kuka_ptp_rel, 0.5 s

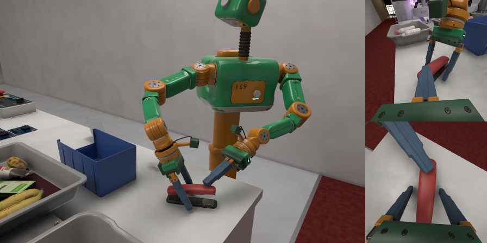R joints 72 60 -87 63 -66 66 -76, 426 -278 18, 15 41 -90, 94 -34 1, 70. L joints 57 -6 -85 63 -145 17 23, 435 -230 72, 42 -82 -40, -89 -45 -1, 0. Torso joints 861. Camera 1065 -416 483, -93 16 -33, 16 99 2

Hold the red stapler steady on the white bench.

R: PTP_REL {A1 -0.55, A2 -0.25, A3 0.10, A4 -0.45, A5 0.09, A6 -0.33, A7 -0.43}
L: PTP_REL {A1 0.04, A2 0.00, A3 -0.04, A4 -0.03, A5 0.08, A6 -0.02, A7 -0.01}
